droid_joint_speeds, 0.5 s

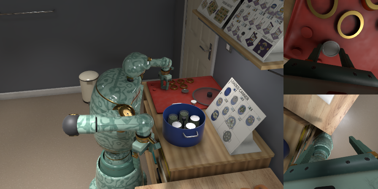R joints 66 136 -38 141 -87 101 -168, 229 -419 195, 0 0 -100, -48 -88 0, 110. L joints 135 114 -119 123 122 -122 92, 305 506 28, -1 0 -100, 62 -78 0, 55. Torso joints 232. Base. Camera 319 -1267 1100, -9 83 -54, 99 10 -1

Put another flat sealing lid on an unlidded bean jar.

[0.00, 0.00, 0.00, 0.00, 0.00, 0.00, 0.00, 0.00, -0.08, -0.08, 0.31, 0.02, 0.35, -0.27, 0.23, 0.54, 0.001, 0.000, 0.000, 0.000]
